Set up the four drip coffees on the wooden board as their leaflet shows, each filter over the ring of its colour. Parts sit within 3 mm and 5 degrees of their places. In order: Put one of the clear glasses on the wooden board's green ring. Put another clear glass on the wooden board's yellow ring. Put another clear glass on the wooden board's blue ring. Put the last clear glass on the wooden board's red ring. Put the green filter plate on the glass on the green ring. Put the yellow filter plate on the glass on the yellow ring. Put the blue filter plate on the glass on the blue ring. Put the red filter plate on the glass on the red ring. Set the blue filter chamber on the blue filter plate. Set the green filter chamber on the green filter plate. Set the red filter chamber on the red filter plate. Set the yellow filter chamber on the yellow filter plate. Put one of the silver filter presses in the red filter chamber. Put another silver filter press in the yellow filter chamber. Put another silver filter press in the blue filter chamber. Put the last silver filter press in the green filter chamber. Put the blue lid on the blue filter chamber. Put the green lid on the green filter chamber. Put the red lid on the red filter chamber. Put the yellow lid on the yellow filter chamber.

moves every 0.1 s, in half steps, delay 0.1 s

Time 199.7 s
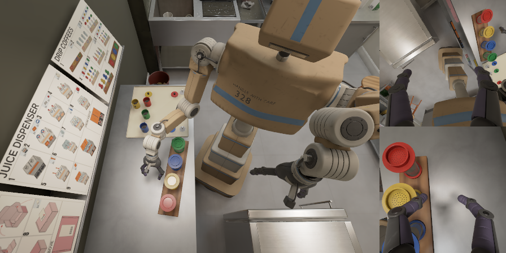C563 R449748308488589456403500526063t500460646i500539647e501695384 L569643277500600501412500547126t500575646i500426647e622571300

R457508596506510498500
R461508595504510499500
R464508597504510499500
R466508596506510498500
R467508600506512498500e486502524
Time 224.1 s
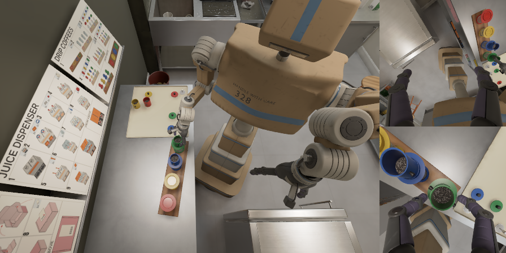C563 R484740357477597488454500589062t500460646i500539647e524699423 L569643277500600501412500547126t500575646i500426647e622571300

R462456506
R436474515502498499500
R414494525
R406508536501498502500
R407512546499496504500e487502458
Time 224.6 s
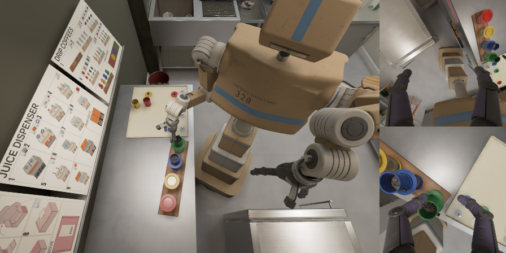C563 R468734361479597488453501588062t500460646i500539647e529700412 L570644277500600501412500547126t500575646i500426647e622571300

R414512556499496504500
R421512562501496504500
R427514569501496504500
R430514579502494506500
R438514585502492506500
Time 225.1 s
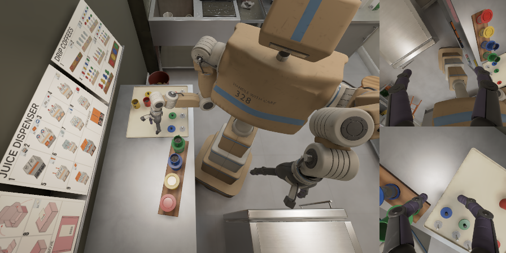C563 R447739377478596485448502586062t500460646i500539647e525700398 L569643277500600501412500547126t500575646i500426647e622571300

R444514592501492504500
R453514593501490504500
R459516596501488504500
R464516599501486504500
R468514598501484504500
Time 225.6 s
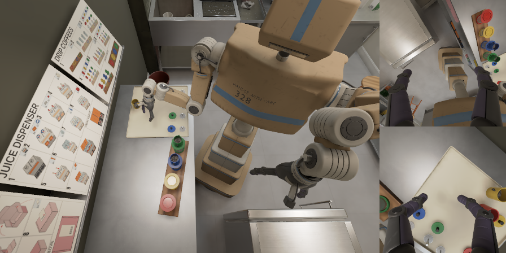C563 R433745402478596481439501580062t500460646i500539647e510698389 L569643277500600501412500547126t500575646i500426647e622571300

R473514600501482504500
R475516602501482502500
R479518601501480502500
R483518598501480502500
R486520593499480504500
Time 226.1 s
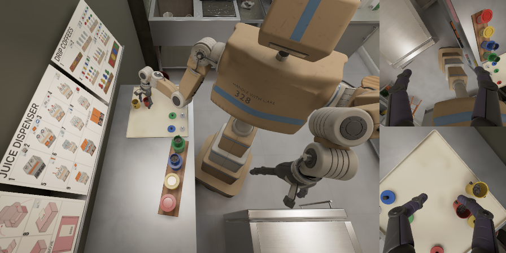C563 R426750428479595476426501567062t500460646i500539647e491695398 L569643277500600501412500547126t500575646i500426647e622571300

R487524584499482504500
R493528566499486502500
R496530547499490502500
R498524525
R503516512
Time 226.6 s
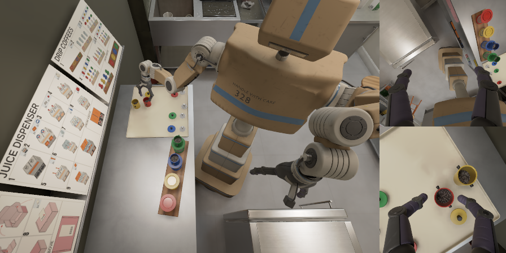C563 R422759446481594471417500556062t500460646i500539647e482690418 L569643277500600501412500547126t500575646i500426647e622571300

R503508503
hold
hold
hold
hold
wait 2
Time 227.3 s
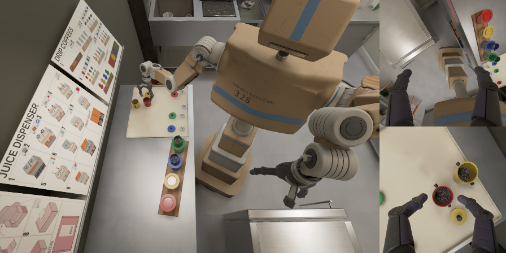C563 R422761447481594472417500556062t500460646i500539647e482690420 L569643277500600501412500547126t500575646i500426647e622571300

hold
R502506501500498500500
R502516501
R502520501
R502522501
R502518501
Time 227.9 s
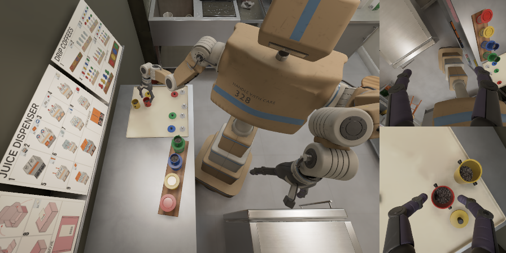C563 R422765447481594471417500555062t500460646i500539647e482690421 L569643277500600501412500547126t500575646i500426647e622571300

R504514501
R502508501
R502502499
R502500499
hold
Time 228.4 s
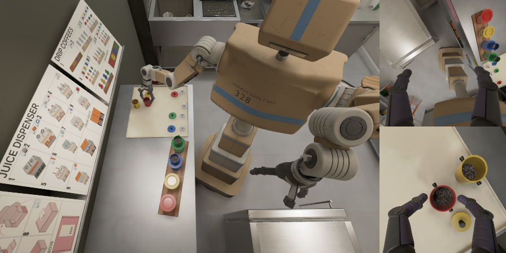C563 R422769447481594471417500555062t500460646i500539647e482689424 L569643277500600501412500547126t500575646i500426647e622571300

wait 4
R504494499
hold
hold
hold
Rt500505500i500495500
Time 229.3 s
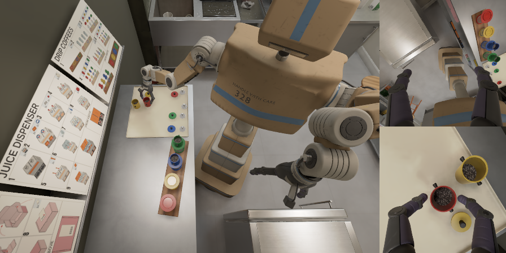C563 R423769447481594471417500555062t500460646i500539647e482689423 L569643277500600501412500547126t500575646i500426647e622571300

hold
Rt500505500i500495500
Rt500505500i500495500
Rt500505500i500495500
Rt500506500i500494500
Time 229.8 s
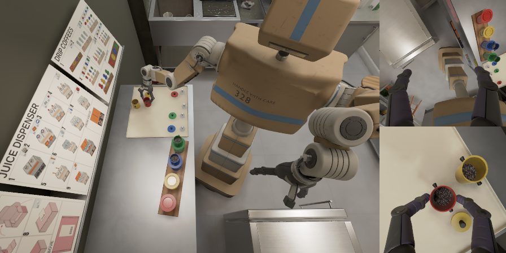C563 R422769447481594471417500555051t500466646i500534647e482689423 L569643277500600501412500547126t500575646i500426647e622571300

Rt500503499i500496499
Rt500505498i500491498
Rt500509497i500486496
hold
Rt500510498i500486497
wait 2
R502484501
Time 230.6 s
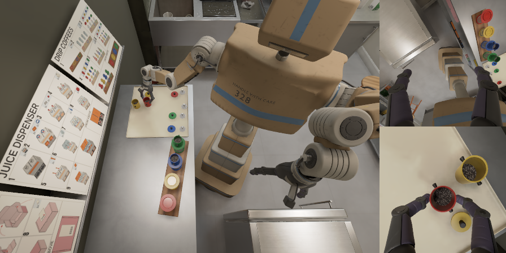C563 R422769447481594471417500555046t500469646i500531646e482689423 L569643277500600501412500547126t500575646i500426647e622571300

R501468498
R502454485500502500500
R501444467500504500500
R499444440500506500500
R498454416500508500500
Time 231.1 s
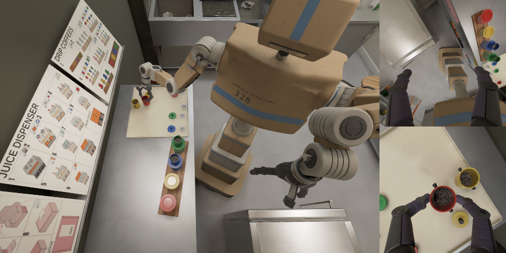C563 R422760443480594472418500557046t500469646i500531646e483691415 L569643277500600501412500547126t500575646i500426647e622571300

R501464402498510501500
R502470398498510501500
R505474395498508501500
R509474396498508501500
R512474399498508501500
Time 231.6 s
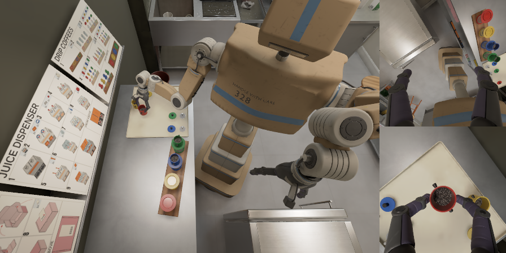C563 R422750417478594474423499564046t500469646i500531646e491695395 L569643277500600501412500547126t500575646i500426647e622571300

R514476399498508501500
R517476400498508501500
R519476402498506501500
R523476401498504501500
R526476404498504501500
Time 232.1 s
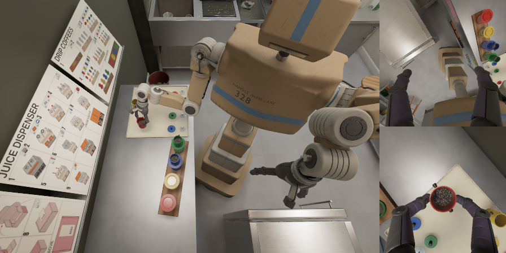C563 R426744387476594476428499570046t500469646i500531646e505697387 L569643277500600501412500547126t500575646i500426647e622571300

R528476403498504501500
R530476403498504501500
R532476402
R532476404498502499500
R532474404e481498505
